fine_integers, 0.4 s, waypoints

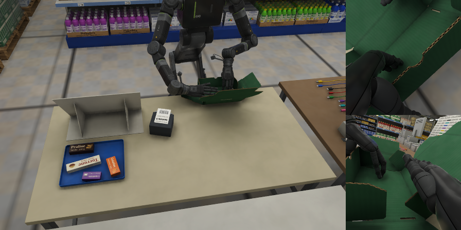R 508 -116 817, -18 61 -77, 46 74 49, 28, tips 55 104 74, 26 141 100, 5 154 101, -18 146 96, -40 123 85. L 434 52 794, 5 -1 -100, -95 30 -5, 96, tips 16 9 123, 21 -104 125, 4 -107 125, -12 -107 122, -28 -105 102. Base. Camera 1632 -639 1843, -68 19 -71, 25 97 2
50838,-11595,81700,-5647,-26256,-8534,2824,5536,10426,7402,2614,14148,9963,474,15353,10147,-1777,14611,9643,-3986,12346,8487,43382,5232,79411,-18395,25091,-562,9600,1569,859,12265,2129,-10440,12468,410,-10665,12537,-1249,-10696,12168,-2786,-10463,10204,0,0,0

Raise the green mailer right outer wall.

46858,-11121,80446,-4364,-26344,-7535,2802,5541,10464,7420,2728,14474,9527,393,15403,10186,-1772,14575,9682,-3992,12275,8448,42789,5346,78347,-18500,25275,-93,8411,1543,816,12274,2133,-10628,12456,508,-9421,12723,-1259,-10733,12185,-2809,-10412,10254,18,-1,0
